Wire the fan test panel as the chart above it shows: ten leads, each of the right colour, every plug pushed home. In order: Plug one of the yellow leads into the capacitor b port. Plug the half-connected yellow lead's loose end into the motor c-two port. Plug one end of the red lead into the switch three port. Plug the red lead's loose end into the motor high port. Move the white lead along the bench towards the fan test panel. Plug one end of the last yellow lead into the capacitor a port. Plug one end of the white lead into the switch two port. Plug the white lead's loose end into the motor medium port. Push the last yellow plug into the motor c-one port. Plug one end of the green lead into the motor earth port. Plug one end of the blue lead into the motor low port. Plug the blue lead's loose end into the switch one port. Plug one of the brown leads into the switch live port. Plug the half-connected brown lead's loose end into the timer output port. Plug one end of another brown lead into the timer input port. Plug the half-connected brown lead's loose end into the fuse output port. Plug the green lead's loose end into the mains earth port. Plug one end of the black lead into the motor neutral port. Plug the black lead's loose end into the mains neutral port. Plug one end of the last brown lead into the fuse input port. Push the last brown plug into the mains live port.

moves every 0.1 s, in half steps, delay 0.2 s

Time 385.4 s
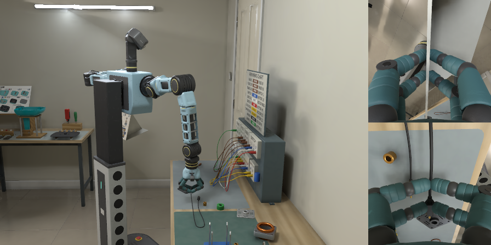C512 R515660621500600507400500496000t519494609i519508609m481510608r481490608e504530626 L389583860480597485577525559000t519504629i519492629m481491630r481503629e342540819

R496500499m500497499
hold
hold
hold
hold
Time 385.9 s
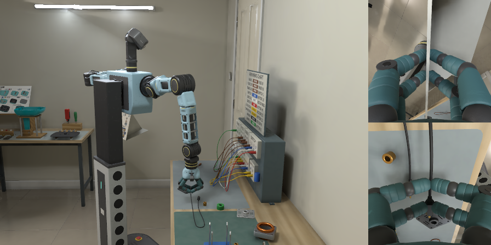C512 R515660621500600507400500496000t519494609i519508609m481510608r481490608e504530626 L389583860480597485577525559000t519504629i519492629m481491630r481503629e342540819

R504490501504500500500
R507474505508500501500
R515446512516500502500
R521416518523502500500
R529386526530502500500e458418504
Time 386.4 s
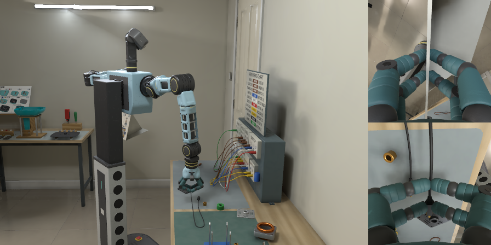C512 R516658622500600510400500496000t519494609i519508609m481510608r481490608e502527625 L389583860480597485577525559000t519504629i519492629m481491630r481503629e342540819

R533362532536502501500
R536346535536502501500
R535338537533504502500
R535336537530504500500
